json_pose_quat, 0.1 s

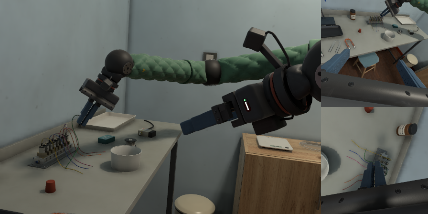R 961 41 148, 44 26 -86, 73 44 51, 5. L 592 381 262, 67 -57 -48, -62 -78 8, 110. Camera 618 873 366, 12 -98 -18, -99 -14 7
{"right": {"position": [0.961, 0.041, 0.148], "rotation": [0.133, 0.474, 0.839, 0.232], "gripper": 0.005}, "left": {"position": [0.592, 0.381, 0.262], "rotation": [0.198, 0.819, -0.262, 0.470], "gripper": 0.110}}

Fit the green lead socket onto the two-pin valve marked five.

{"right": {"position": [0.981, 0.029, 0.150], "rotation": [0.159, 0.414, 0.874, 0.197], "gripper": 0.000}, "left": {"rotation": [0.198, 0.819, -0.263, 0.471]}}
